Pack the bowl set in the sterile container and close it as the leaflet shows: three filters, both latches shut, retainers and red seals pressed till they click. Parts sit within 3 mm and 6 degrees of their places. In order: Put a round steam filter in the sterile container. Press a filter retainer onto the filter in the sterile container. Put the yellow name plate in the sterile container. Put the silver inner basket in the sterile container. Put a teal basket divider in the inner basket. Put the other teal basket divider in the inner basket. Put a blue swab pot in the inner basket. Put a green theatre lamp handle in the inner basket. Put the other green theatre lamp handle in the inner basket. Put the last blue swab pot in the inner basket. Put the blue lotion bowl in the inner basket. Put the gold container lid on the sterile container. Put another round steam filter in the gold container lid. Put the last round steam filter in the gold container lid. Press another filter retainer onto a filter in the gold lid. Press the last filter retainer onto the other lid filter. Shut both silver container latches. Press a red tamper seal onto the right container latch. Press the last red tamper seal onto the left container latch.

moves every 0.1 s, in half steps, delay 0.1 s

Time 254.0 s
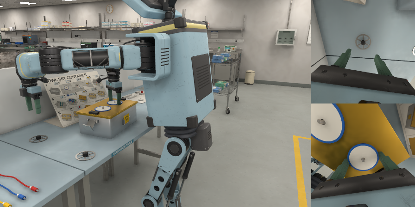C516 R440596575499600500437500578088e478518638 L352590516500600502581501441070e408523463

R500502500500500500516
hold
hold
hold
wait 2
R504480502 L499526498498500501480
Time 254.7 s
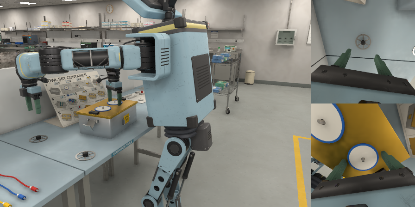C516 R440596575499600500437500578104e479518638 L352590516500600502581501441070e408523463

R512458506e510468513 L499554498
R537454522e525462531 L499578498497500500500
R565468541e543468552 L499586498
R577484556 L501574502498500501500
R573496567 L500548500
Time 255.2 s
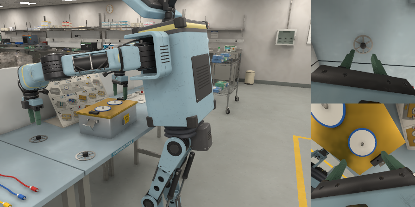C516 R450588581499600500437499578104e484512645 L352607516500600500581500441050e408530467

R557506580 L500528500
R537510590 L499516498
R514514596e570500554
R494516599 L500502500
R482514600
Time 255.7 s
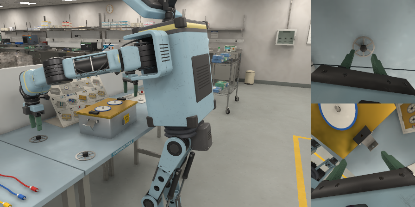C516 R461590604499600500437500578104e503511662 L352612516499600500581500441050e408534468

R477512597
R478512598
R484512594
R494508576e533500513
R499504554
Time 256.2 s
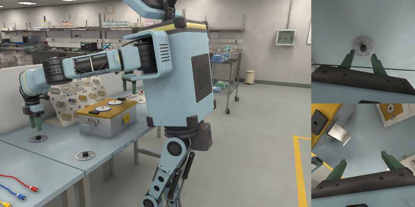C516 R456593629499600499437500578104e516514670 L352613516499600500581500441050e408534468

R501500530
hold
hold
hold
hold
L501518502
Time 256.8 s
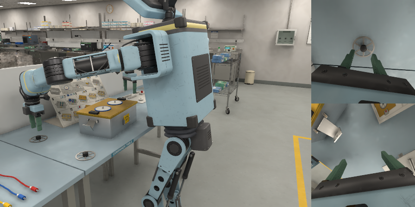C516 R456593635499600500437499578104e520514671 L352613516499600500581500441050e408534468

L503536500
L503548500
L498546501
L500538500
L500526500
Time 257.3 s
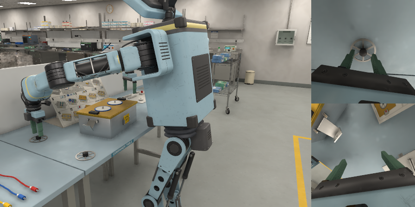C516 R456593635499600500437499578104e520513671 L352621516500600500581500441050e409539471

L500512500
hold
hold
L499500498500500500460
L499500498500500500460
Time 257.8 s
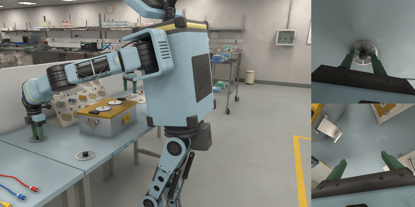C516 R456593635499600500437499578104e520513671 L352625516499600500581500441050e409541473

L500500500500500500460
L501500502500500500470e496492498
Le496492498
hold
hold
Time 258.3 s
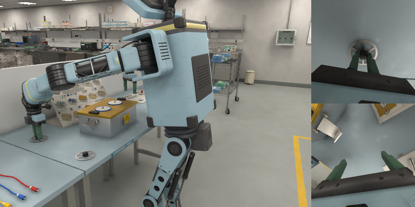C516 R456593635499600500437499578104e519514671 L352625516499600500581500441023e408540473

hold
hold
L501474502
L505444506
L514420525
L529416543500500500500
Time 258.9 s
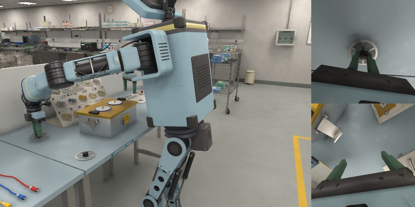C516 R456593635499600500437499578104e520514671 L352619516499600500581501441023e408537470

L539418563e494456502
L547428573e494460515
R500500500 L554440579e494468525
L558450581e495476532
L563454583e496478536
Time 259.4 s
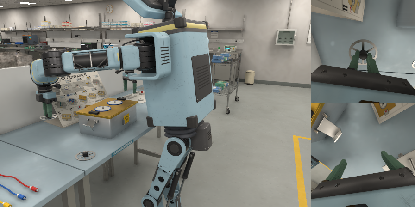C516 R456593635499600500437499578104e520514671 L363599533499600500581501442023e407526471

L567458582e495480539
L574464579e496482541
L576466575
L581466571
L586472565
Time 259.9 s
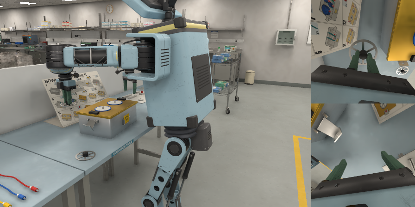C516 R456593635499600500437499578104e520514671 L382588554499600500581501442023e406521482

L592476560
L598478553e503484543
L601482545e506482543
L605484543e507486545
L608488537e509492547
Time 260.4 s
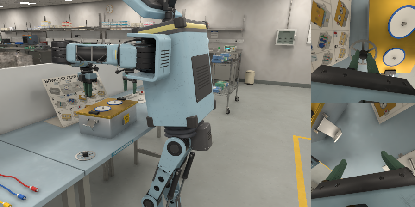C516 R456593635499600500437499578104e520514671 L407582570498600500581501442023e406517493

L609494532e510496548
L606496529e511498550
L603502524e513500553
L579512517
L550516512
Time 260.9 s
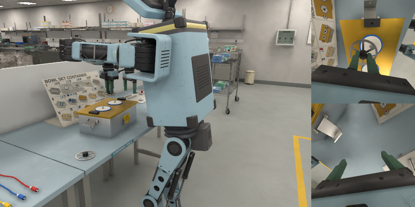C516 R456593635499600500437500578104e519514671 L435581578499600500581501442023e409516506

L525514506
L512508503
hold
L503502500
hold
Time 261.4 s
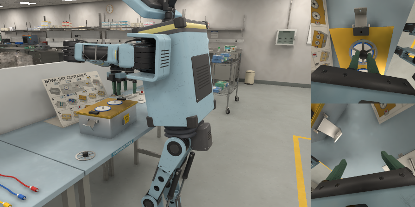C516 R456593635499600500437499578104e520514671 L443584580499600500581501442023e411518511

hold
hold
L489506483502500499500
L478516469503500498500
L482528474503500498500
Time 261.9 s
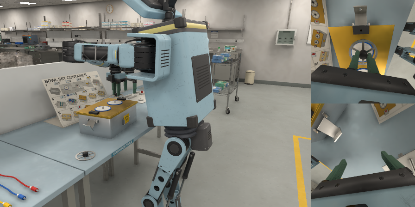C516 R456593635499600500437499578104e520514671 L442585578499600501581501442023e410518509

L493534488
L499532498
L500522503
L501520502
L502518499
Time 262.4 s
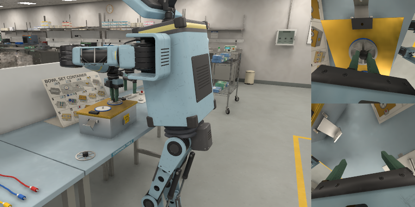C516 R456593635499600500437499578104e520514671 L440592576500600502581501441023e409523505

L500512500
hold
hold
hold
L499516498
L499522498
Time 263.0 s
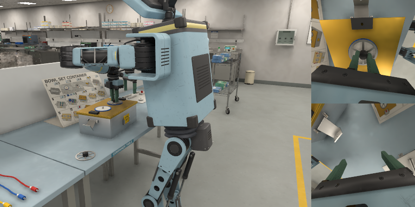C516 R456593634499600500437499578104e519514671 L440593576500600502581501441023e409524505

L499526498
L499530498
hold
hold
hold
hold
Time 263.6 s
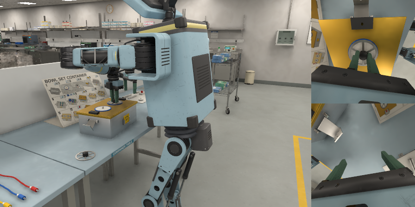C516 R456593634499600500437499578104e519514671 L440594576500600502581501441023e409524505

hold
L500518500
L502510499e501498502
L502502499e500492500
L502496499
L500494500
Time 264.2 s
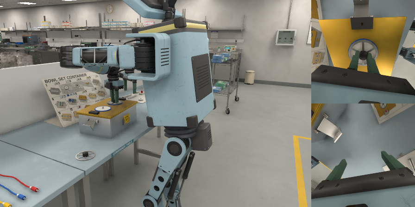C516 R456593635499600500437499578104e520514671 L440594576500600502581501441023e409524505

hold
L500494500
hold
hold
L502498499500500500519
hold
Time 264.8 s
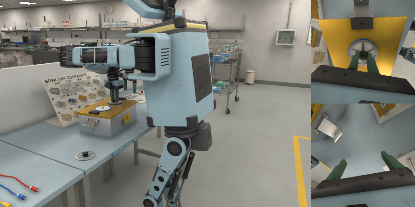C516 R456593635499600500437499578104e520513671 L440593575500600502581501441023e409523505

hold
L500502500
hold
hold
hold
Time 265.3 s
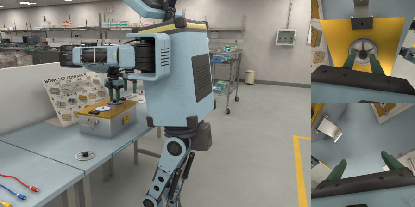C516 R456593635499600500437499578104e520514671 L440593575500600502581501441042e409523505

R513480490 L500480500
R528460478 L498458497
R545446467 L488444484
R556446458 L477444467
R552456459e522474503 L458456446
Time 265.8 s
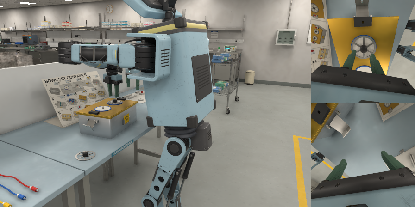C516 R463584629498600500437499578104e523510672 L438584573500600502581501441042e408519503

R541476468 L446474431
R521492481 L440490423e491490408
R508496494 L440498423e497492408
L441502424
R500502500 L445504429
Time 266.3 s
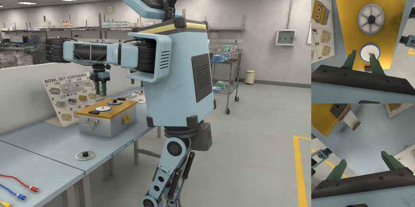C516 R470579624499600500437499578104e528507673 L424579554500600502581501441042e406515481

L454502442
L467502457
L483500478
L495500494
hold
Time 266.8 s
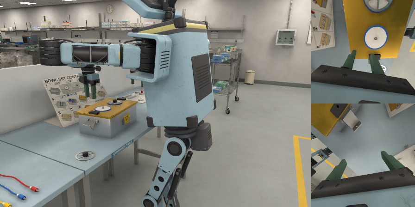C516 R470579624499600500437499578104e527507673 L415579543500600502581501441042e407516465

hold
B500500501
B500497508
B501493520
R501500502 B502488535
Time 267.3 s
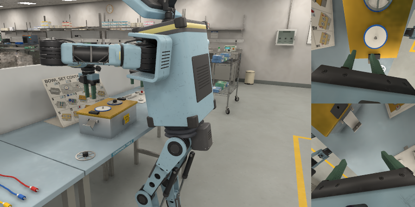C516 R468579623499600500435499576104e524507674 L415579541500600502583501444042e410516463

B503483548
B504479559
B504477567
B504475572
B505475575
